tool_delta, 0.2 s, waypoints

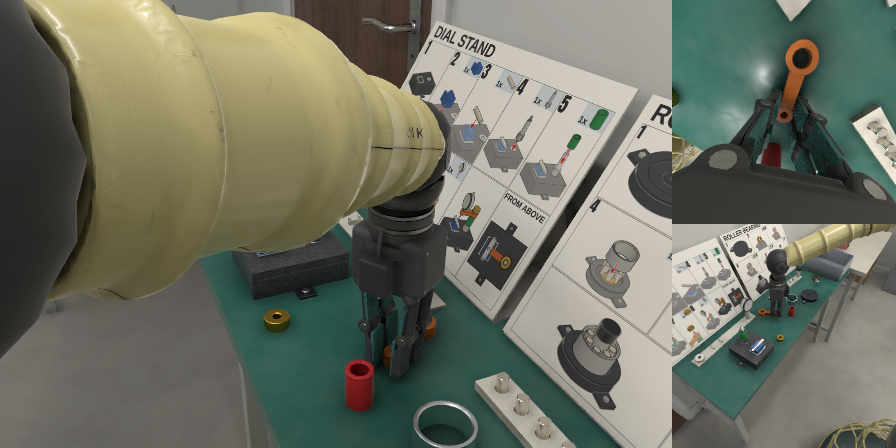R 59 437 532, 0 100 0, 81 0 -58, 19. Camera 460, 0 48 88, 100 1 0

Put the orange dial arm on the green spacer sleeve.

R500500500500500500493
